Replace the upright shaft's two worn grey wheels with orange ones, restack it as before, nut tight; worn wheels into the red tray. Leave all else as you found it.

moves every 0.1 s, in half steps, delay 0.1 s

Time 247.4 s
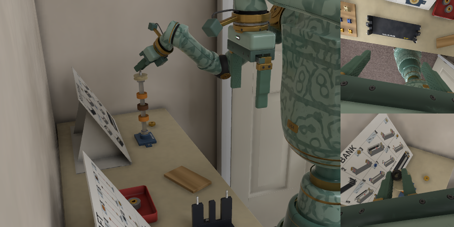C522 R465593600435562544557501582020e545601616 L534566433499600501477499597110e591529393

R497492503
R499484502
R502486499
hold
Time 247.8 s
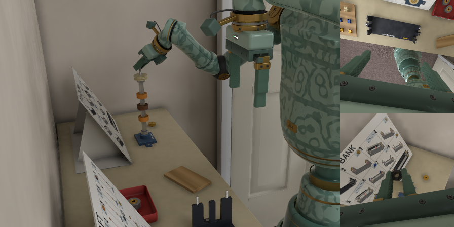C522 R465592601437564543557500582020e543601614 L533565434499600500477499597110e591529393

hold
hold
R502498501
R505498503
R507502504
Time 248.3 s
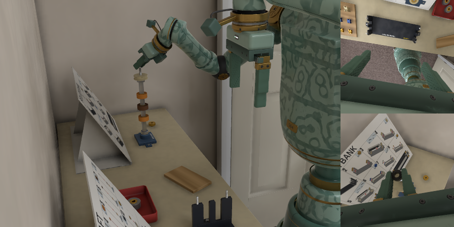C522 R465591601437564543557500582020e543601614 L533565433499600500477499597110e591529393

R505506503
R502508501
R500508500
R500508500
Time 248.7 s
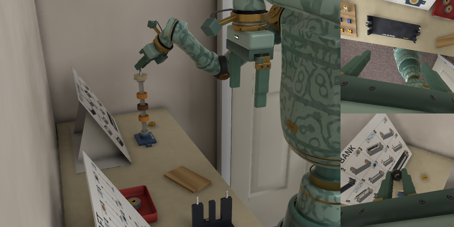C522 R466593601437564543557500582020e545601615 L533565433499600500477499597110e591529393

R502508499
R502510499
R500510500
R501510502
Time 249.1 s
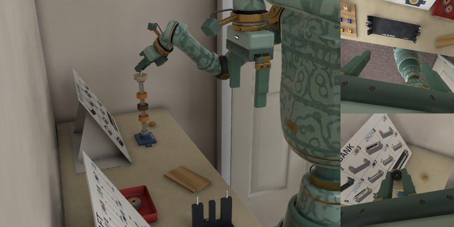C522 R466595601437564543557500582020e545601616 L533565433499600500477499597110e591529393

R502508501
R502506499
hold
hold
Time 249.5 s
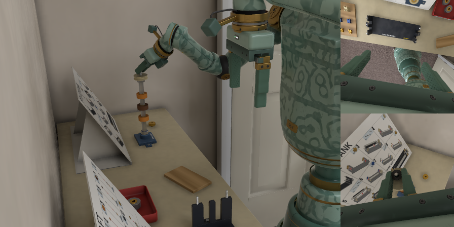C522 R466596601437564543557500582020e546601617 L533565434499600500477499597110e591529393

hold
R500500500500500500518
hold
hold
hold
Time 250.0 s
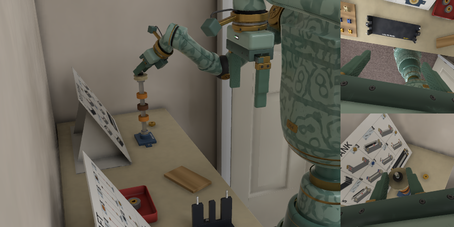C522 R466597601437564543557500582038e546601617 L533565433499600500477499597110e591529393

hold
hold
R518494489
R536492478
R554498469
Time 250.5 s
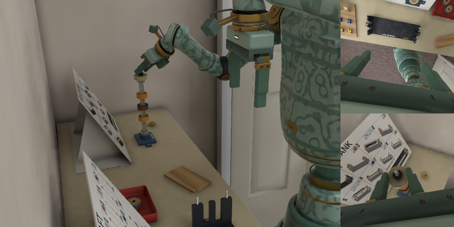C522 R470596598437564543557501582038e547604615 L533565434499600500477499597110e591529393

R568510474497500497500
R568532507490502486500
R560554542483504475500
R548570564480504470500
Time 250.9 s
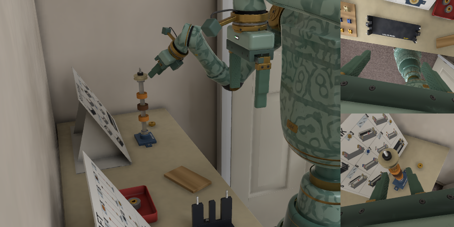C522 R482602600443572539557501582038e556613609 L533566433499600501477499597110e591529393

R537580573477504469500
R523584575477504469500
R510582572477504469500e525494533
R497580567477504469500e504488522
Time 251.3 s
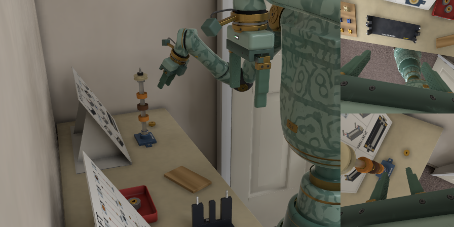C522 R487621617465590525560501580038e564614617 L533565434499600501477499597110e591529393

R484576560477504469504e485484514
R471574555480504470500e465476509
R458574552480504470503e445468504
R450568546480502472500e429458498
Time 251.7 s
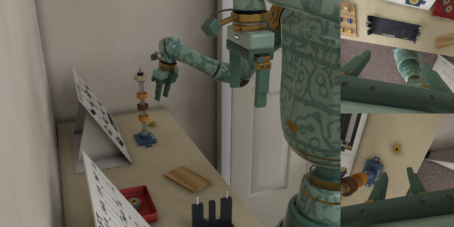C522 R481636627484598512562500579045e558609619 L533565434499600500477499597110e591529393

R445564543481502474500e417446490
R455556532485502481500
R470548520491502490500
R484530510
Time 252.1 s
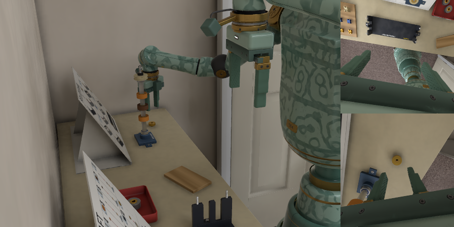C522 R472649633500600499563501578045e543598617 L533566434499600500477499597110e591529393

hold
R498498501502500501500
hold
hold
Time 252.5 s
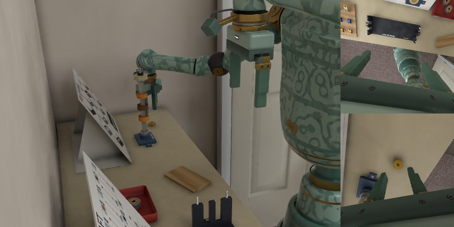C522 R471650634500600500563500578045e542598616 L533565433499600500477499597110e591529393

R502534501
R502566501
R502570501
R501552502
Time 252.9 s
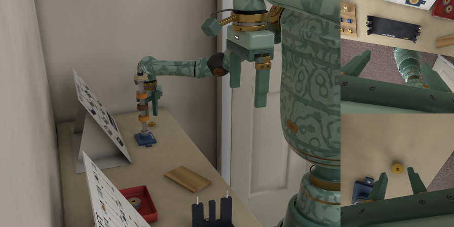C522 R472660634500600500563500578045e541598615 L533565434499600500477499597110e591529393

R500530500
R500512500
hold
hold
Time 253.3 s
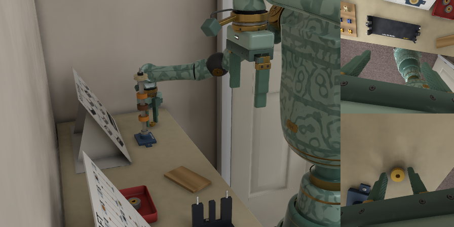C522 R472665634500600500563500578045e541598614 L533565434499600500477499597110e591529393

hold
R500498500500500500480
hold
hold
hold
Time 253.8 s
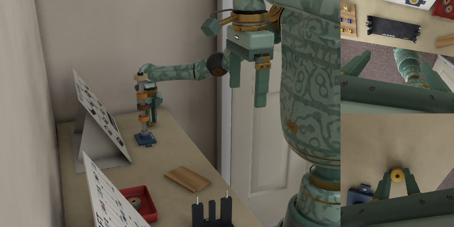C522 R472665634500600500563500578029e540597614 L533565434499600500477499597110e591529393

R502486499
R502464499500500500493
R501436498500500500504
R503412495
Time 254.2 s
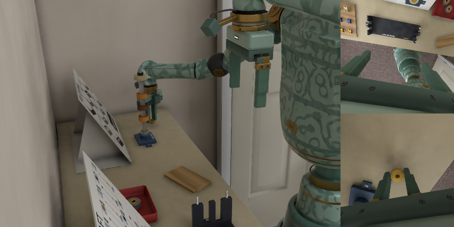C522 R472655633499600500563500578029e542598616 L533565434499600500477499597110e591529393

R506398490499494498500
R508394483499488498500
R511392481499484498500
R513392478499482498500e496482517
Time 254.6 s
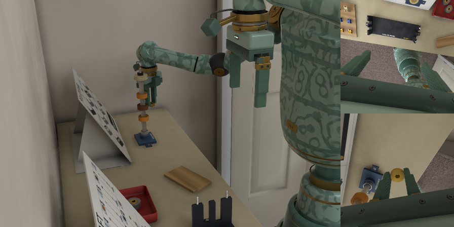C522 R473636631499600500557500582029e543598617 L533566434499600500477499597110e591529393

R512392476499482498500e500456549
R512394474498482499500e505426577
R512396468497480497500e502404580
R511398464497478497500e496396565
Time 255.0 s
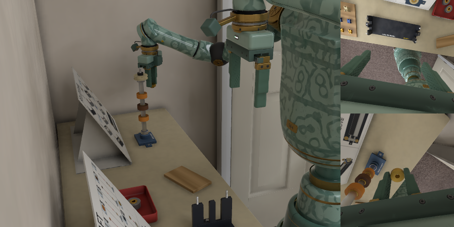C522 R475613625499600501545499589029e543585630 L533565434499600500477499597110e591529393

R504402460497478497500e488398542
R496406453496480499500e478408520
R485412444498480499500e468418498
R474422432498480499500e459426478
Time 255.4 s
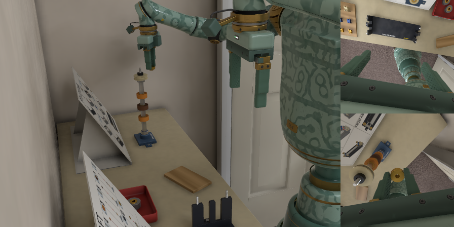C522 R474592613500600501528499596029e539566635 L533565434499600500477500597110e591529393

R467438428498484501500e456438466
R464462433498486501500e458458459
R471492452501490502500e471482468
R483518473501494502500
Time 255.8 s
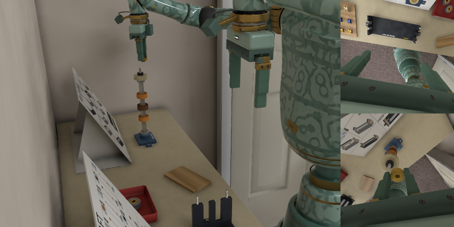C522 R467586601500600500520499598029e531556627 L533566433499600500477499597110e591529393

R494524491
R500516500
hold
R502500499
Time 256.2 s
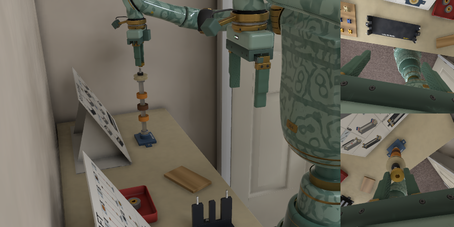C522 R467590600500600500519500598029e530559627 L533565434499600500477499597110e591529393

hold
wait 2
R499500498
R498504494
R498514494
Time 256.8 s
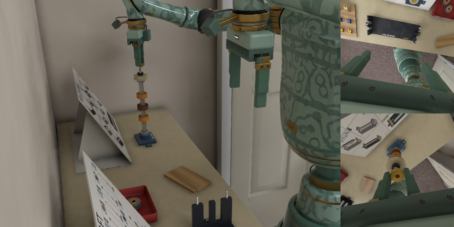C522 R467590600500600500519500598029e530559626 L533565434499600500477499597110e591529393

R499518498
R502514499
hold
hold
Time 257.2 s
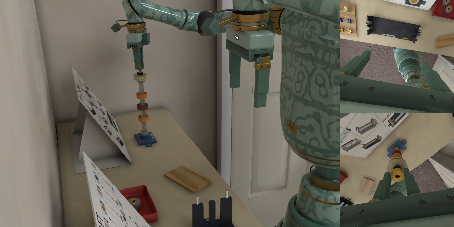C522 R466593600500600500519500598029e530561626 L533566434499600500477499597110e591529393

hold
R504500499
R504504499
R502508499
R502498499500500500500
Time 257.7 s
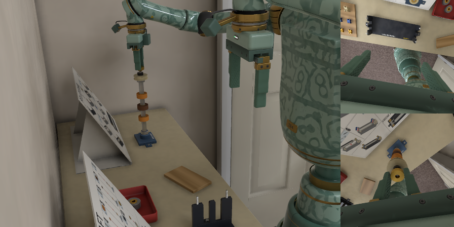C522 R466593600499600500519500598029e530561626 L533565433499600500477499597110e591529393

hold
hold
hold
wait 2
R504496499500544500500
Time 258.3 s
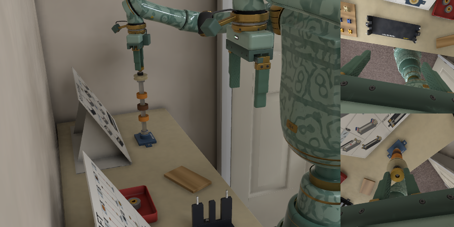C522 R466593600499600500519500598029e530561626 L533565434499600500477499597110e591529393

R504498499500588500500
R504498499500608500500
R504498499500612500500
R503498497500612500500
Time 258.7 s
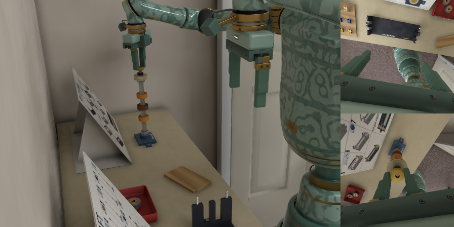C522 R466593600499600500571500570029e531557628 L533565434499600500477499597110e591529393

R501498498500608500500
R501498498500608500500
R501498498501610502500
R501498498501610502500
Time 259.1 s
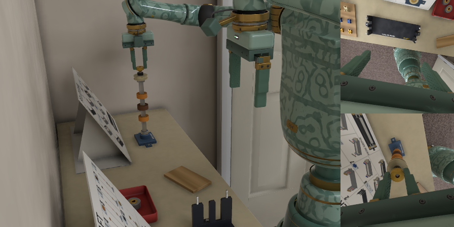C522 R466593600500600500600500498029e531553629 L533565434499600500477499597110e591529393

R499498498500610500500
R499498498500608500500
R499498498502610501500
R499498498502610501500
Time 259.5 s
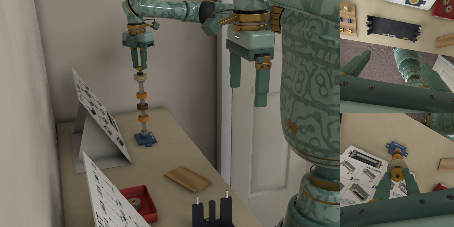C522 R467593600500600500569500427029e532550629 L533565434499600500477499597110e591529393

R498498501501608502500
R498498501501610502500
R498498501502612501500
R498498501502610501500
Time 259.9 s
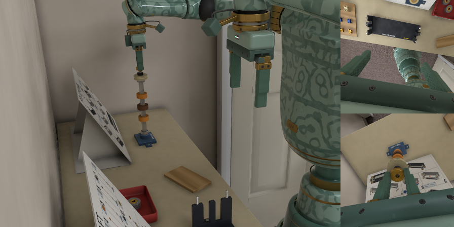C522 R467593599501600500496500400029e532547629 L533565433499600500477499597110e591529393

R498498501502608501500
R499498502502610501500
R499498502502610501500
R499498504502610501500
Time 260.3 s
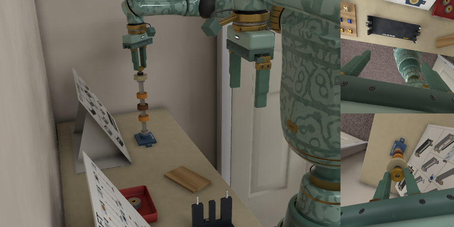C522 R467593599501600499426500433029e532544629 L533565433499600500477499597110e591529393

R499500504502602501510
R499500504502566501500
hold
R502498499502504499500
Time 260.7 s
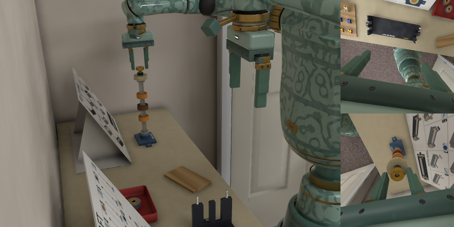C522 R466593600500600500401500485039e532542629 L533565434499600500477499597110e591529393

R502498499500492500500
R500498500500454500500
R501500502500414500500
R502500499500392500500
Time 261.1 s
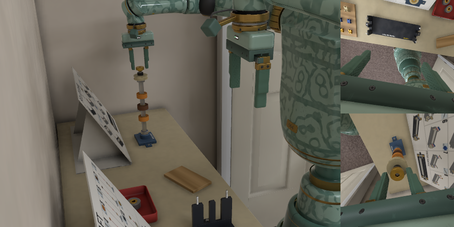C522 R466593600500600500407500464039e532543629 L533565433499600500477499597110e591529393

R502498499498388499500
R500498500499388498500
R500500500500390500500
R502500499500390500500
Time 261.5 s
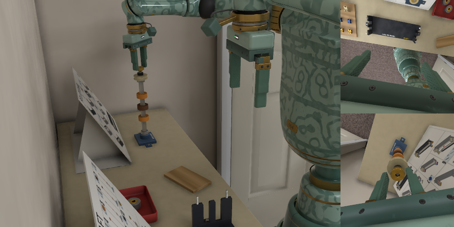C522 R466593599500600500472500404039e532547629 L533565433499600500477499597110e591529393

R502498499499388498500
R500498500499386498500
R500500500498388499500
R500500500498388501500
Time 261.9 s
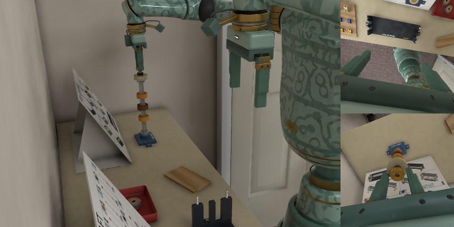C522 R466593599500600500542500409039e532550629 L533565433499600500477499597110e591529393

R502500499500390500500
R502500499500390500500
R500500500499388498500
R500498500499388498500
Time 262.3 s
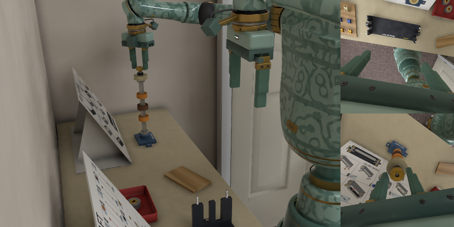C522 R466593600500600500598500478039e531554628 L533565433499600500477499597110e591529393

R500498500498388501500
R502498499498390501500
R502500499500388500500
R500500500500388500500
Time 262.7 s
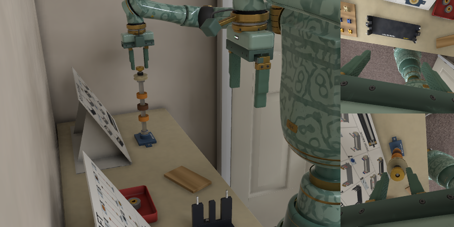C522 R466593599500600500583500556039e531557627 L533565434499600500477499597110e591529393

R500500500500388500500
R502498499500388500500
R502498499499388498500
R500498500499388498500
